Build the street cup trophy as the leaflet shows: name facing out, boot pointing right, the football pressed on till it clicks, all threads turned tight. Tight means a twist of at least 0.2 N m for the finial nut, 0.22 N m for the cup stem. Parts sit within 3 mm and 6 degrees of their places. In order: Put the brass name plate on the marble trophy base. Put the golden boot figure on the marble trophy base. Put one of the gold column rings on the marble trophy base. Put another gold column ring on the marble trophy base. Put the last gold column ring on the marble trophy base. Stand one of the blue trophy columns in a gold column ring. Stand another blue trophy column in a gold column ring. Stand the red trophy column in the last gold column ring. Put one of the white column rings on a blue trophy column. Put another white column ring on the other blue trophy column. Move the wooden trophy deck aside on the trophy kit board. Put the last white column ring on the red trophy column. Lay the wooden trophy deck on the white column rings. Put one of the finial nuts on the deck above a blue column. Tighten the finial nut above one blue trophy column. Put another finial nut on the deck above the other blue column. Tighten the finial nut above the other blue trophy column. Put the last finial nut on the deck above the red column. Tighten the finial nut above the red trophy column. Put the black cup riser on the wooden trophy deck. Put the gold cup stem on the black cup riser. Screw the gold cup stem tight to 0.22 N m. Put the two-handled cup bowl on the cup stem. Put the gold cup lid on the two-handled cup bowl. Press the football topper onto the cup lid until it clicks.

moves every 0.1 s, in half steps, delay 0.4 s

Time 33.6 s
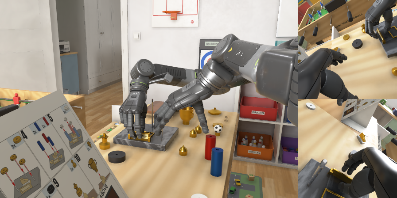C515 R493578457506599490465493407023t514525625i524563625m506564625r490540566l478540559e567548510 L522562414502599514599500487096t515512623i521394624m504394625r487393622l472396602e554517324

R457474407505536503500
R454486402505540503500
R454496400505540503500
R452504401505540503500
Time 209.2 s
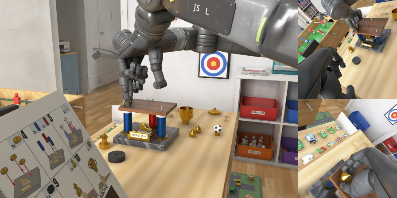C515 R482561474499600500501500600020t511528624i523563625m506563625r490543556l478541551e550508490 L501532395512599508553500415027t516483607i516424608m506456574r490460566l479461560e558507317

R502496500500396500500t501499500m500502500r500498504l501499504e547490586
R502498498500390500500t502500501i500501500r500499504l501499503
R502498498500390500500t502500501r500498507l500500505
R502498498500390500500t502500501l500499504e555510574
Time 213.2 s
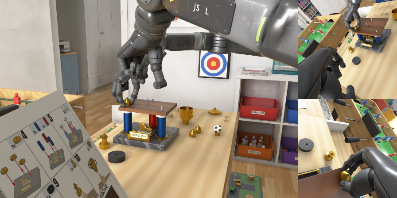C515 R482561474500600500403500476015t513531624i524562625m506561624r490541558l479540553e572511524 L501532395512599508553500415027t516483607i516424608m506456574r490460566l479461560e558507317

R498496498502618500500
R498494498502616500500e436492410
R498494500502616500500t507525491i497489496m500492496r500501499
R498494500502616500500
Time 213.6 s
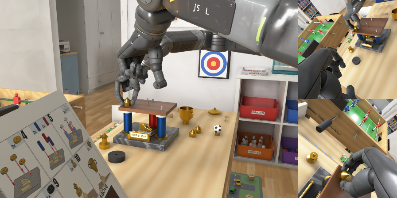C515 R483561474500600499411500545015t513530624i525561625m506561624r490541557l479541551e565509516 L501532395512599508553500415027t516483607i516424608m506456574r490460566l479461560e558507317

R500496500502616500500e448506390
R500494498500588500500t509525491
R500494500500546500500
Rt510526490m499490495
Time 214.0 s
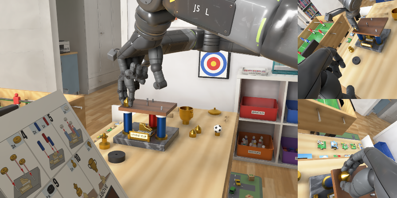C515 R483561474499600500466500594016t512530624i524561625m506561624r490543556l478541551e554509499 L501532395512599508553500415027t516483607i516424608m506456574r490460566l479461560e558508317

hold
hold
R500494500500498498500t506518494i499492497m500494497
R500494502500496498500t501504499i500498499m500499499
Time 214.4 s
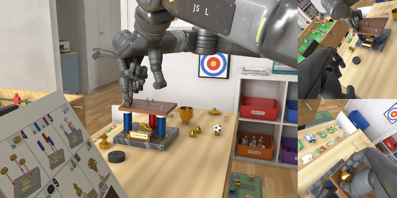C515 R483561474499600500504500600016t512530624i523562625m506561624r490543556l478541551e550510489 L501532395512599508553500415027t516483607i516424608m506456574r490460566l479461560e558507317

R500494502500494500500t500499500i500501500m500501500
R500494502500490500500t500498500m500501500
R502496500500480498500t500499500i500502500m500502500
R502498498500464498500t501499500i500503500m500502500
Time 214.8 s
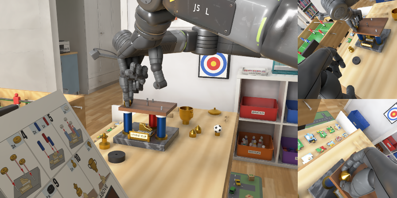C515 R482561474500600500502500600018t513529624i524563625m505562624r490543556l478541551e549510489 L501532395512599508553500415027t516483607i516424608m506456574r490460566l479461560e558507317

R502498500500436498500t501496500i500505500m501505500r500499502l500499501e523488552
R502498500500408500500t502496500m501505501r500497503l500498505
R502496500500394500500t502498500m501505501r500498506l500499504
R504498499500390500500m500501501r500499504l500499503e551500585
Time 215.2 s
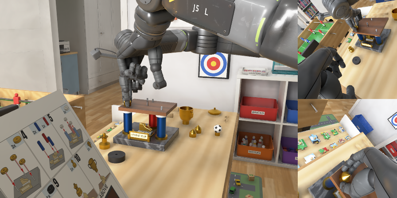C515 R482561474500600501490499599022t512527624i523565625m505564624r490543556l478541551e551509493 L501532395512599508553500415027t516483607i516424608m506456574r490460566l479461560e558507317

R502498498500392500500r500500503l501499505
R502498498500392500500r500500502l501499504
R502498498498390498500r500500502l501500504e550510560
R502496498498390498500r500500502
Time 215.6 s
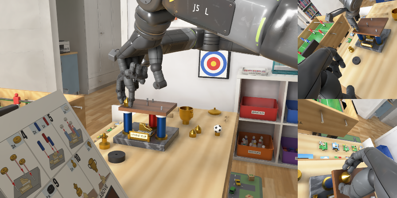C515 R482561474500600501431499572030t514524624i523569625m506570625r490540561l478540555e559508509 L501532395512599508553500415027t516483607i516424608m506456574r490460566l479461560e558507317

R500496498498396500500r500500502
R500496498498404502500r500500502
R500498500498408502500r500500502
R500496500500410500500
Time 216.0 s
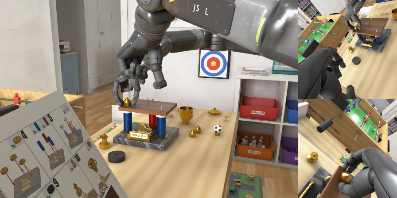C515 R482561474501600501400501507029t515524624i523569625m506569625r490540564l479539559e569509521 L501532395512599508553500415027t516483607i516424608m506456574r490460566l479461560e558507317

R500498498500408500500
R503496497500402500500
R503498497500396500500
R503496497500396500500
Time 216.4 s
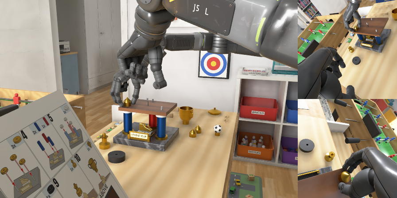C515 R482561474500600501419501441029t515524624i523569625m506569625r490540566l479539560e571514523 L501532395512599508553500415027t516483607i516424608m506456574r490460566l479461560e558507317

R503498497500402502500
R505498497500432502500
R505496497500466500500
hold
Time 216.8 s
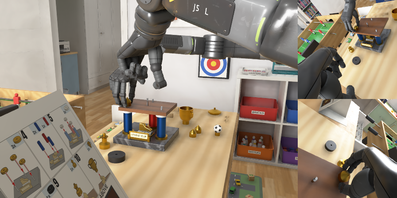C515 R482561474500600500473500404029t515524624i523569625m506569625r490540566l479539560e562518514 L501532395512599508553500415027t516483607i516424608m506456574r490460566l479461560e558507317

R504496501502500500500
hold
hold
hold
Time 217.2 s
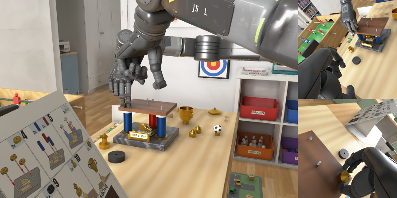C515 R482560474500600500496500400029t515524624i523569625m506569625r490540566l479539560e556518504 L501532395512599508553500415027t516483607i516424608m506456574r490460566l479461560e558507317

R502498498500504500500t500505500i500496500m500495500
R502498500500506500500
R502498500500508500500i500495500m500495500
R502496498500508500500t500499500i500495500m500495500
R503496497500508500500t501500500i500498500m500499500
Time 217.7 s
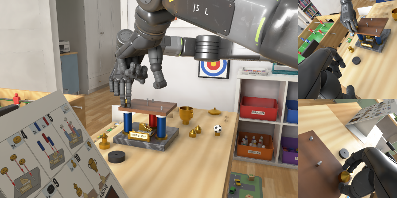C515 R482561474500600500495500400029t515524624i523569625m506568625r490540566l479539560e556518505 L501532395512599508553500415027t516483607i516424608m506456574r490460566l479461560e558507317

R503496497500516500500t501509498i500498499m500497498r500500499l500500499
R502498500500548500500t502517496i499496498m500495497r500500497l500500497
R502498500500582500500t502514496i499497499m500496498l501500497e555498574
R502496498500600502500t502515496i499495499m500495498r500500497
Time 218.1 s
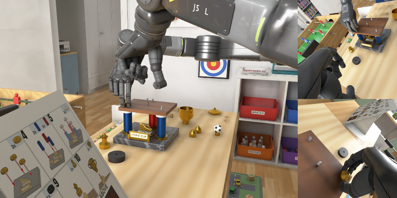C515 R482561474500600500490500401021t514527625i524563626m506562626r490540566l479539560e557518506 L501532395512599508553500415027t516483607i516424608m506456574r490460566l479461560e558507317

R503496497500600502500t502516495i499493498m500493497r500500497l501501498
R503496497500598502500t502518494i499491497m499492497l500500498
R501496496500596500500t503520494i499491497m499491497r500500497l500500498
R501496496500594500500t503522492i499490497m499490496r500500497l500500498
